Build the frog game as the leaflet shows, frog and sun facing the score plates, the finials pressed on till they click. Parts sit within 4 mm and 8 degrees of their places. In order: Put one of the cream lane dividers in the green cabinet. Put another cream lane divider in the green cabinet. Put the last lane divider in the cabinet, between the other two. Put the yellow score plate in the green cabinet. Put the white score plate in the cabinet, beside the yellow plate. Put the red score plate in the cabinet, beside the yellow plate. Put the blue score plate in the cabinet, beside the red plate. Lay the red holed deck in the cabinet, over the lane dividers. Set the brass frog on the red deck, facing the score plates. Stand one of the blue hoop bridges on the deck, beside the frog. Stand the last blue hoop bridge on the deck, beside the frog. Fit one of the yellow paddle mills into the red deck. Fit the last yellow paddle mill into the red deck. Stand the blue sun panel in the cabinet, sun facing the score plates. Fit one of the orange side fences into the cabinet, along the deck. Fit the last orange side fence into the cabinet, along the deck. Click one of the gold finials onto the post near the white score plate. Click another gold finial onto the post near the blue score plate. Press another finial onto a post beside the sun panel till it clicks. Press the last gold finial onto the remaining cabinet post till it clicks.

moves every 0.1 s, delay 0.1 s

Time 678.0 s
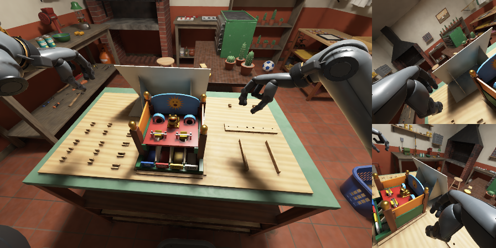C546 R553572342462591482457501590030t517523623i526570625m506570625r487540566e617576261 L421554350505596528492528404032t517478623i526429625m506429625r487459567e375532234 E503546

hold
hold
hold
hold
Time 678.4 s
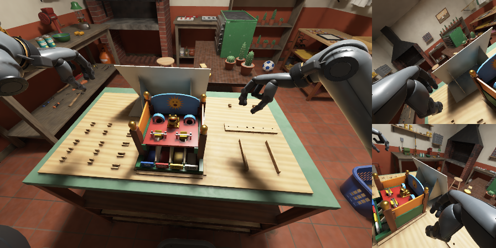C546 R553572342462591482457501590030t517523623i526570625m506570625r487540566e617576261 L421554350505596528492528404032t517478623i526429625m506429625r487459567e375531234 E503546

hold
hold
hold
hold
